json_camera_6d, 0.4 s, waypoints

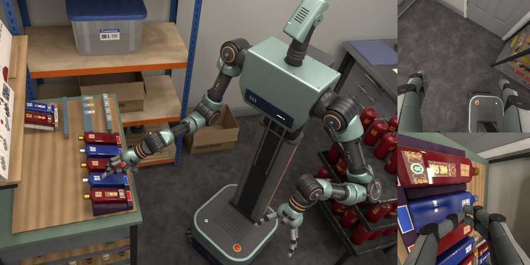R -370 161 1486, -83 51 21, -48 -48 -74, 0, tips 0 -7 145, 12 6 146, -12 7 146. L 267 374 1264, -41 83 39, -73 -55 41, 126, tips 0 75 145, 12 -74 147, -12 -74 147. Base. Camera 1331, 13 -69 -71
{"right": {"position": [-0.370, 0.161, 1.486], "rotation": [0.279, 0.713, -0.643, -0.478, -0.478, -0.737], "gripper": 0.000, "thumb": [0.000, -0.007, 0.145], "index": [0.012, 0.006, 0.146], "middle": [-0.012, 0.007, 0.146]}, "left": {"position": [0.267, 0.374, 1.264], "rotation": [-0.550, 0.116, -0.827, -0.728, -0.553, 0.406], "gripper": 0.126, "thumb": [0.000, 0.075, 0.145], "index": [0.012, -0.074, 0.147], "middle": [-0.012, -0.074, 0.147]}, "base": [0.000, 0.000, 0.000]}

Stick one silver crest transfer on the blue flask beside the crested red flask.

{"right": {"position": [-0.371, 0.172, 1.498], "rotation": [0.279, 0.710, -0.647, -0.661, -0.346, -0.666], "gripper": 0.000, "thumb": [0.000, 0.000, 0.142], "index": [0.012, 0.001, 0.144], "middle": [-0.012, 0.001, 0.144]}, "left": {"position": [0.267, 0.375, 1.263], "rotation": [-0.550, 0.116, -0.827, -0.728, -0.552, 0.406], "gripper": 0.126, "thumb": [0.000, 0.075, 0.145], "index": [0.012, -0.074, 0.147], "middle": [-0.012, -0.074, 0.147]}, "base": [0.000, 0.000, 0.000]}
